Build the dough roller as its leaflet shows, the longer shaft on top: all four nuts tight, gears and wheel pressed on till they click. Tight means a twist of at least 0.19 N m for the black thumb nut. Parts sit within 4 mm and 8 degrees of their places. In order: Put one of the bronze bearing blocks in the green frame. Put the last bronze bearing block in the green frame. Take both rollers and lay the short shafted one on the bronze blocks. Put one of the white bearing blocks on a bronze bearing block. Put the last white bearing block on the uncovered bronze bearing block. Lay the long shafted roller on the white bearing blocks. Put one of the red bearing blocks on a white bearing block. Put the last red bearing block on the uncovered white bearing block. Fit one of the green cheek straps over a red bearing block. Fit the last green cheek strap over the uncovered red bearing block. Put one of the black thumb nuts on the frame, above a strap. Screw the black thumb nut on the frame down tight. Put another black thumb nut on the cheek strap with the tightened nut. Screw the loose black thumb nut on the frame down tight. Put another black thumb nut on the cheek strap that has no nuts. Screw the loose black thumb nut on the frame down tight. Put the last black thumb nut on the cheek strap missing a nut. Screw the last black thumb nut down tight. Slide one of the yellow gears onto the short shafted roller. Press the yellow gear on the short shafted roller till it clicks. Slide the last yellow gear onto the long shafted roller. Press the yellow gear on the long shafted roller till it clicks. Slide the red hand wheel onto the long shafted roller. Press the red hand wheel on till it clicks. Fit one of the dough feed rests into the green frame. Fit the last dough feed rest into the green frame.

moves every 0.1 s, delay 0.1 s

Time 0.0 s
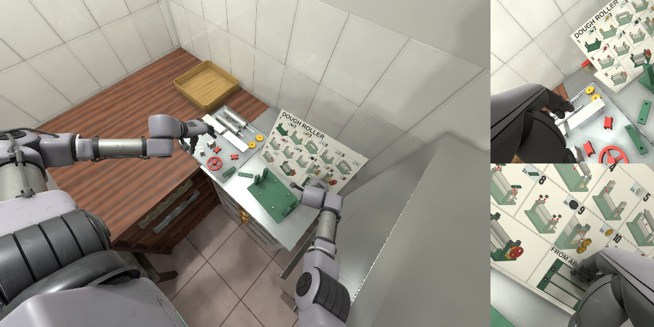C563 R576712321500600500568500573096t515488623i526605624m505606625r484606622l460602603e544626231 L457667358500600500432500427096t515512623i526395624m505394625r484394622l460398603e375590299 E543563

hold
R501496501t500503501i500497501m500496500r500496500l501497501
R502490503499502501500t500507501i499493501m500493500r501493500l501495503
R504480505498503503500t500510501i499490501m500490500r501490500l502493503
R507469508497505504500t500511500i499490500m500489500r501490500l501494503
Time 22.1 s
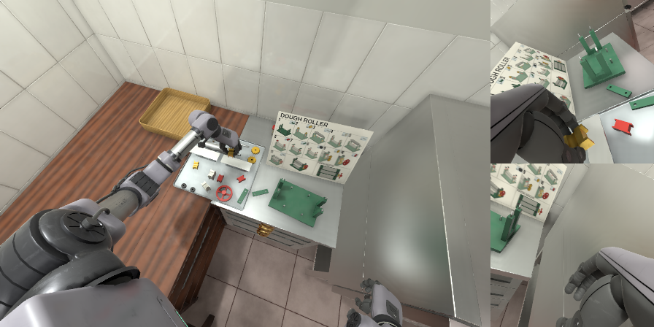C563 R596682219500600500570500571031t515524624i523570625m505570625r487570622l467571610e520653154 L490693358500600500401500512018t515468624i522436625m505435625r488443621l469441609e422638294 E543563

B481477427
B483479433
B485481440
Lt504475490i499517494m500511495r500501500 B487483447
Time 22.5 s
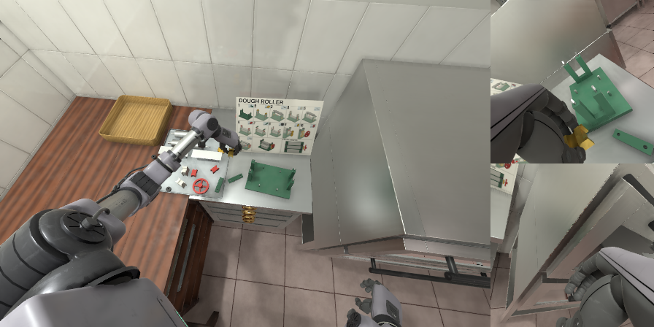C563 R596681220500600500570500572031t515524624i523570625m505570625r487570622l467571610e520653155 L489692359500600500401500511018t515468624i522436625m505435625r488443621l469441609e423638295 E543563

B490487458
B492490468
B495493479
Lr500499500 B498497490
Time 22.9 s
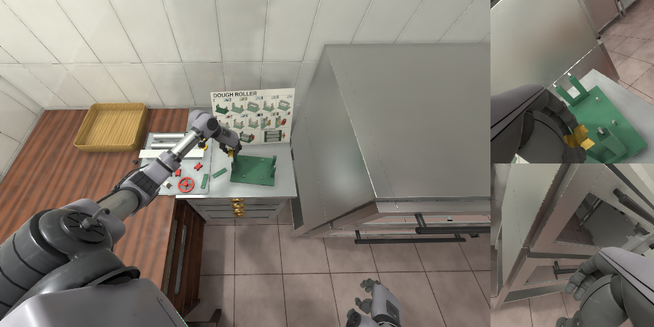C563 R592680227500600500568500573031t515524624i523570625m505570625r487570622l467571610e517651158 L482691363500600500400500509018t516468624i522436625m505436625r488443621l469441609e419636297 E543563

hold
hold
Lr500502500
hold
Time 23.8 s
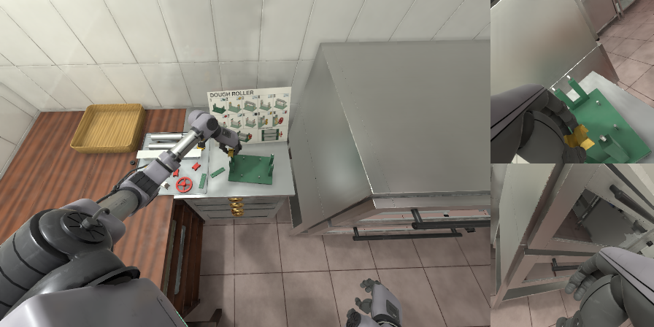C563 R592680227500600500568500573031t515524624i523570625m505570625r487570622l467571610e517651158 L482691363500600500400500509018t516468624i522436625m505436625r488441621l468436610e419636297 E543563

Lr499495499l498493500
Lr499494499l499493499
Lr499492501l499495500
Lr499490501
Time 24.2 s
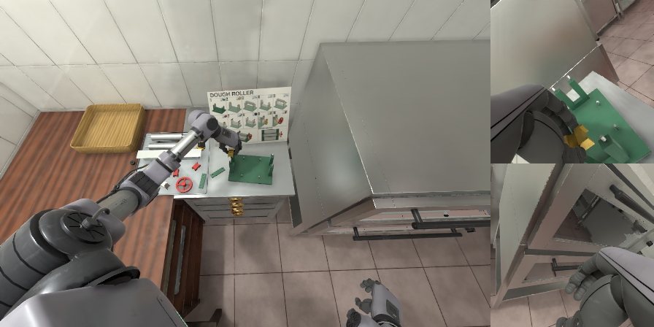C563 R592680227500600500568500573031t515524624i523570625m505570625r487570622l467571610e517651158 L482691363500600500400500509018t516468624i522436625m505436625r488434620l466426610e419636297 E543563

hold
hold
L500504500
L500509500499501499500
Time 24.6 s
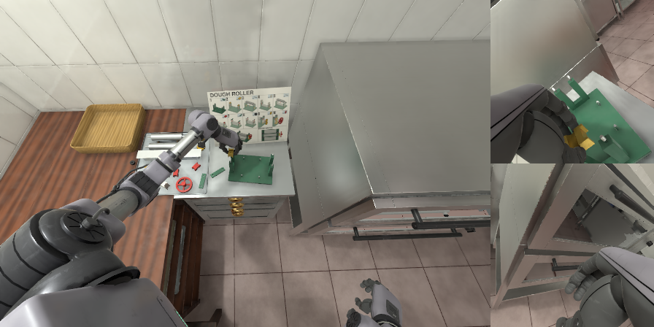C563 R592680227500600500568500573031t515524624i523570625m505570625r487570622l467571610e517651158 L482691363500600500400500509018t516468624i522436625m505436625r487425621l466423610e419636297 E543563

L500515500499502499500
L499517500499502499500
L499515500
L500512500
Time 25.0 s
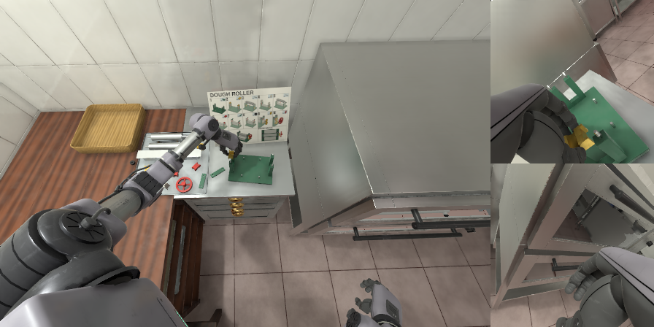C563 R592680227500600500568500573031t515524624i523570625m505570625r487570622l467571610e517651158 L481697363502600499401502511018t516468624i522436625m505436625r487424621l466423610e422637297 E543563

L500513500500500500500
L500514500
L500518500
L500523500
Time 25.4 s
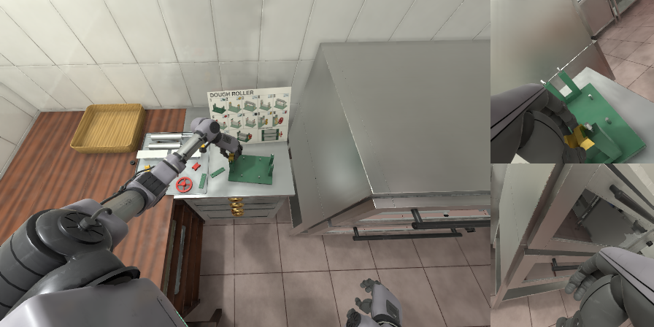C563 R592680227500600500568500573031t515524624i523570625m505570625r487570622l467571610e517651158 L481703363502600498401502511018t516468624i522436625m505436625r487424621l466423610e425638297 E543563

L500525500
L500525500
L501521500
L500517500
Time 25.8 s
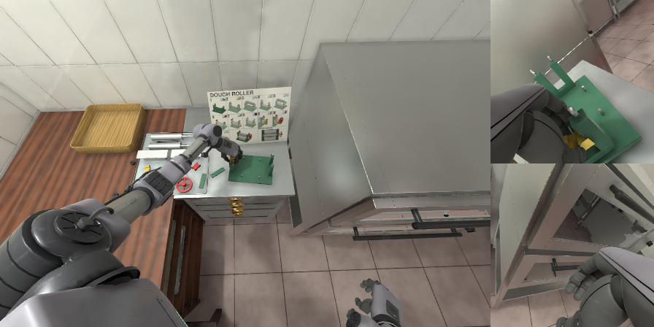C563 R592680227500600500568500573031t515524624i523570625m505570625r487570622l467571610e517651158 L481713363502600498401502511018t516468624i522436625m505436625r487424621l466423610e431638298 E543563

L500511501
L500506501
L500502500
hold
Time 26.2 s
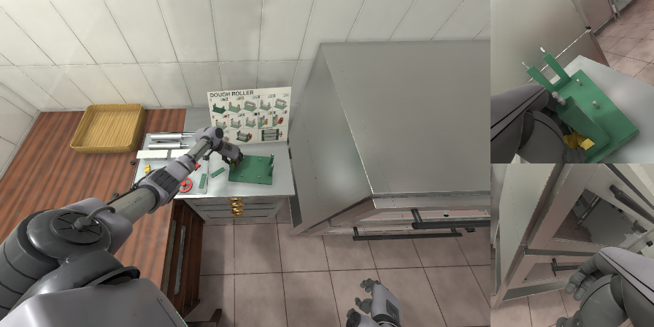C563 R592680227500600500568500573031t515524624i523570625m505570625r487570622l467571610e517651158 L482719363502600498401502511018t516468624i522436625m505436625r487424621l466423610e435637300 E543563

hold
Lt502487496i499509498m500505498
Lt500499500i500501500m500501500
Lt500501500i500499500m500499500r500499500l500499500
hold
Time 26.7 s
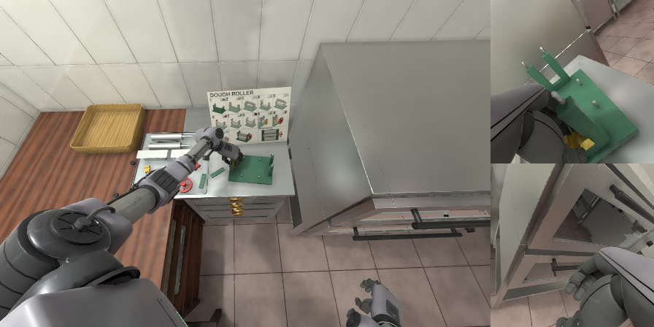C563 R592680227500600500568500573031t515524624i523570625m505570625r487570622l467571610e517651158 L482719363502600499401502511019t516469624i522435626m505435625r487424621l466423610e435637300 E543563

Lt500500499i500499500m500499500r500498500l500498500
Li500499500m500499500r500498500l500498500
Lt500504500i500496500m500496500r500495500l499496500
Lr500497500
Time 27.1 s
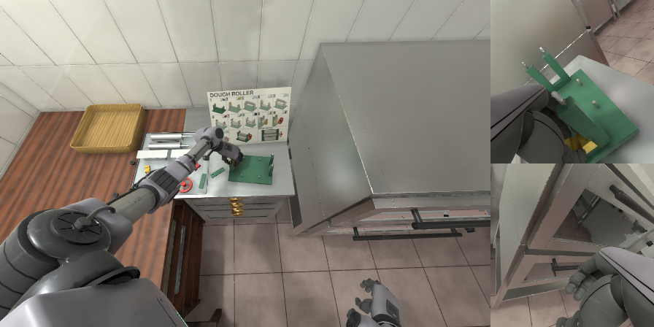C563 R592680227500600500568500573031t515524624i523570625m505570625r487570622l467571610e517651158 L482719363502600499401502511022t516471624i522434626m505434625r487423621l465421610e435637300 E543563

Lt500504501
Lt500503501r500501500
Lr500502500l500501500
hold
L500499500r500503500l500502499
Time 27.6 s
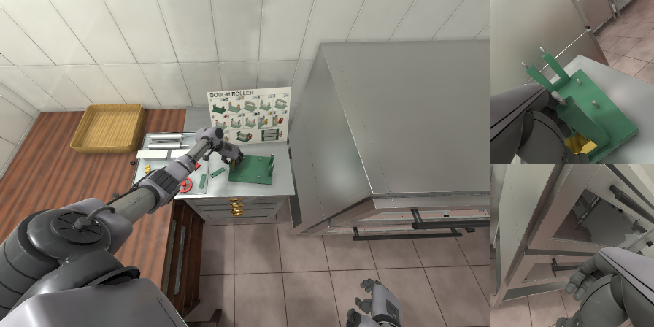C563 R592680227500600500568500573031t515524624i523570625m505570625r487570622l467571610e517651158 L481719363502600499401502511031t515476625i523430626m505430625r486421621l465419610e435637300 E543563

L500495499l500502499
L500485500r500503501l500502500
L500473501r500503500l500502500
L500461500r500503500l501503500
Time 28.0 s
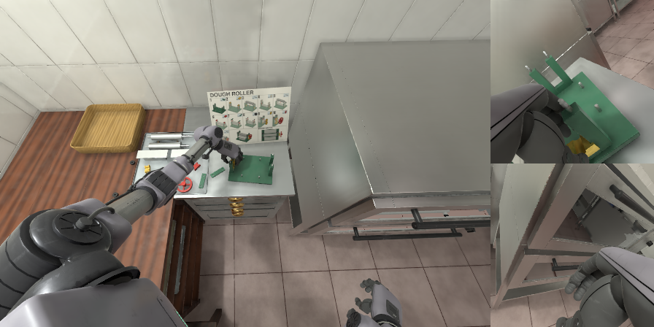C563 R592680227500600500568500573031t515524624i523570625m505570625r487570622l467571610e517651158 L482714363502600498401502511031t515476625i523430626m505430625r487424622l465421609e432638299 E543563

L500452498499499500500r500503500
L500452492499494500500r500503500l501503500
L502458484500488500500r500503500
L503470471500480500500l501503500
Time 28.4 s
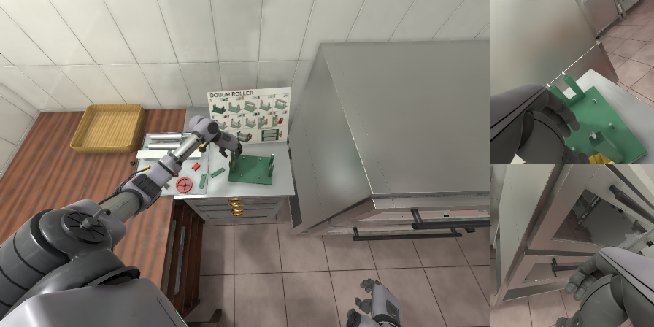C563 R592680227500600500568500573031t515524624i523570625m505570625r487570622l467571610e517651158 L481694361501600499400501505031t515476625i523430626m505430625r487428621l466425609e420638296 E543563

L504479462500473500500
L505485461499473500500r500501500l501503500
L505490468499478500500
L504492475500481500500
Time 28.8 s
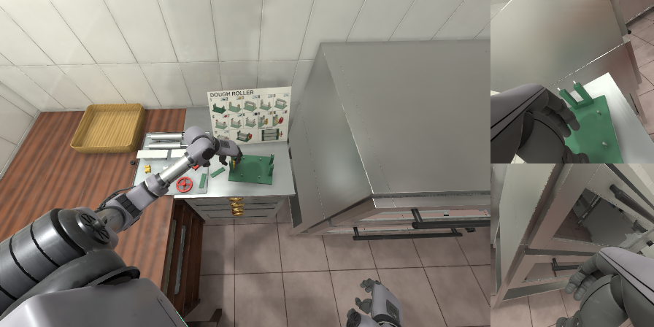C563 R592680227500600500568500573031t515524624i523570625m505570625r487570622l467571610e517651158 L483686346501600499405501470031t515476625i523430626m505430625r487429621l467428609e407641281 E543563

L502494478500483500500
L503493473500481500500
L504491468501477501500
L503490468500477501500
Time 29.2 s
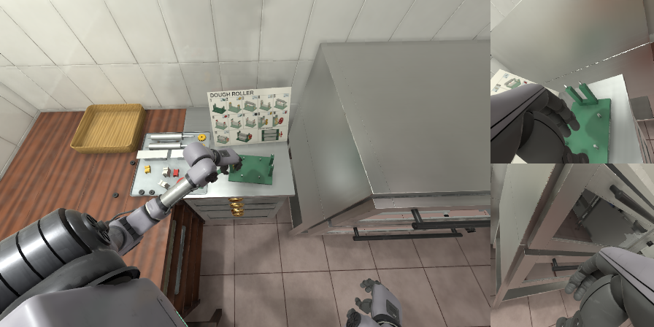C563 R592680227500600500568500573031t515524624i523570625m505570625r487570622l467571610e517651158 L485682335501600500417501444031t515476625i523430626m505430625r487430621l467429609e409647265 E543563

L502493476500483501500
L501496487500490501500
hold
hold
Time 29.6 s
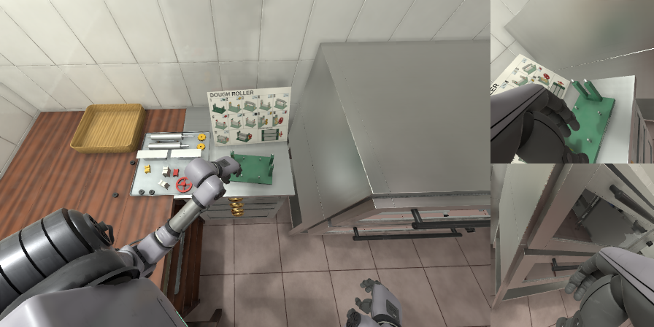C563 R592680227500600500568500573031t515524624i523570625m505570625r487570622l467571610e517651158 L485679325501600500432500426031t515476625i523430626m505430625r487430621l467429609e421651246 E543563

hold
hold
B500502502
B500506507
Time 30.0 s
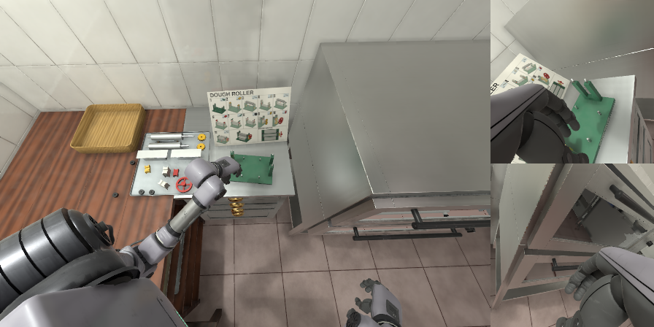C563 R592680227500600500568500573031t515524624i523570625m505570625r487570622l467571610e517651158 L485679326500600500432500427031t515476625i523430626m505430625r487430621l467429609e422651246 E543563

B499512515
B499518523
B498525531
B498532539
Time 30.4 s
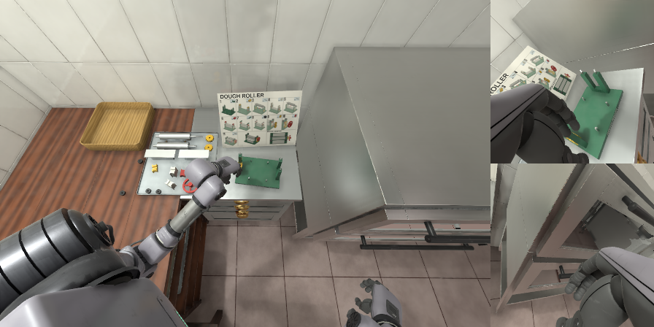C563 R590681228500600500568500574031t515524624i523570625m505570625r487570622l467571610e515652158 L483681327500600500432500426031t515476625i523430626m505430625r487430621l467429609e421652246 E543563

B497537546
B496541552
B495547558
B495552563
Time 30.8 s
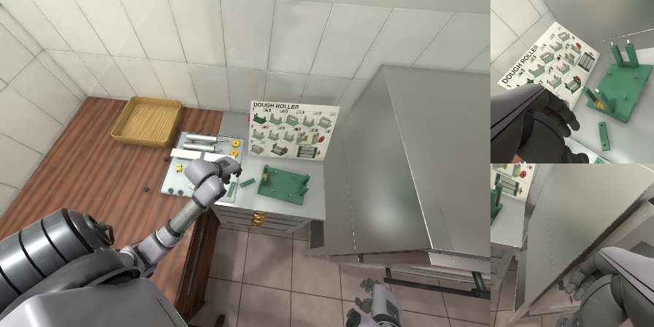C563 R588680230500600500567500574031t515524624i523570625m505570625r487570622l467571610e515651157 L480680327500600500433500426031t515476625i523430626m505430625r487430621l467429609e421651246 E543563

B495555568
B494558574
B493561577
B493563579
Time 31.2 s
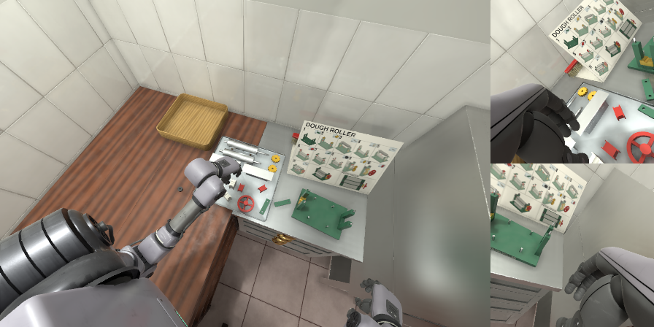C563 R595677235500600500566500575031t515524624i523570625m505570625r487570622l467571610e523649160 L486677330500600500434500425031t515476625i523430626m505430625r487430621l467429609e428649248 E543563

B492564580
L500500499 B492567584
B492567583
B492566582
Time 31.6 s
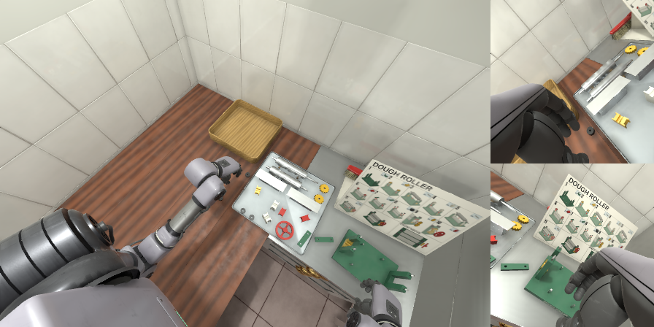C563 R588682233500600500566500575031t515524624i523570625m505570625r487570622l467571610e516653158 L479681329500600500434500425031t515476625i523430626m505430625r487430621l467429609e422653246 E543563

B492565581
B493564581
B493563579
B493559574
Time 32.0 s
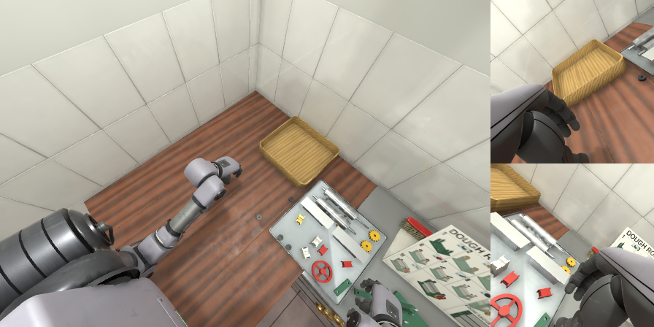C563 R587680232500600500566500575031t515524624i523570625m505570625r487570622l467571610e515652158 L478680328500600500434500425031t515476625i523430626m505430625r487430621l467429609e420652246 E543563

B494556570
B495553566
B495549561
B496543554
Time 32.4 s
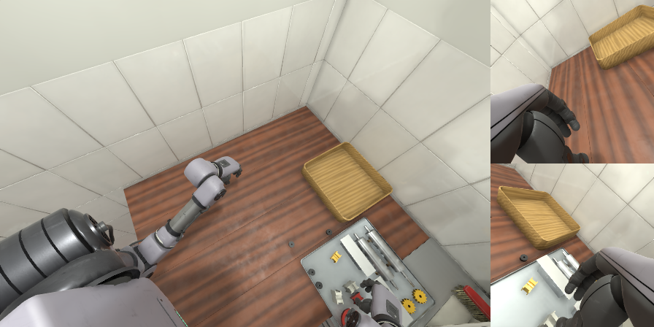C564 R587682229500600500566500575031t515524624i523570625m505570625r487570622l467571610e515654155 L478682325500600500434500425031t515476625i523430626m505430625r487430621l467429609e419654242 E543563

B497538548
B498533541
B498527534
B498522527
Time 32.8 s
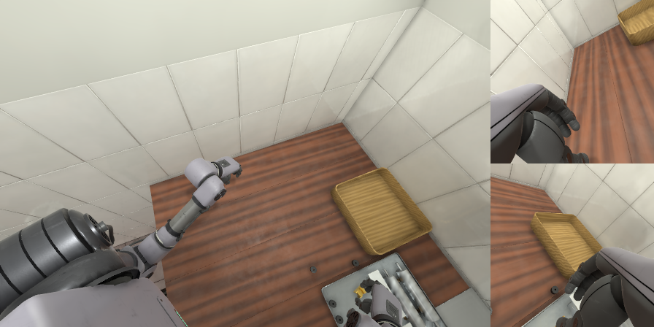C563 R593685233500600500568500574031t515524624i523570625m505570625r487570622l467571610e519657162 L486684331500600500432500426031t515476625i523430626m505430625r487430621l467429609e424656250 E543563

B499515518
B500508510
hold
hold
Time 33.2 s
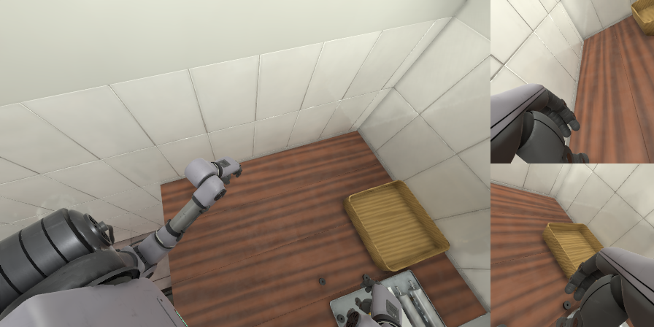C562 R591681228500600500569500573031t515524624i523570625m505570625r487570622l467571610e515653159 L485680327500600500431500427031t515476625i523430626m505430625r487430621l467429609e421652248 E543563

hold
hold
R503501499500505500500
R506502496500511500500
